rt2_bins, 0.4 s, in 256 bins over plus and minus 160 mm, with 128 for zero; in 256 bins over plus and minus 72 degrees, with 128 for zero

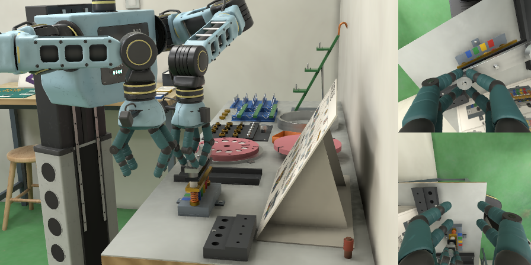R 404 -300 991, 0 0 -100, -94 -35 0, 45, tips 19 -31 131, 19 30 131, -19 30 131, -19 -30 131. L 390 -118 951, 0 1 -100, 11 99 0, 3, tips 18 9 131, 19 -10 131, -19 -12 131, -19 10 131. Base. Camera 1009 -1029 1302, -53 81 -25, 84 54 -4

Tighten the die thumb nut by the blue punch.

0 128 128 128 128 128 128 153 128 128 128 128 128 128 128 128 128 128 128 128 128 128 128 128 128 110 254 128 125 126 128 132 126 128 132 126 128 123 126 128 128 128
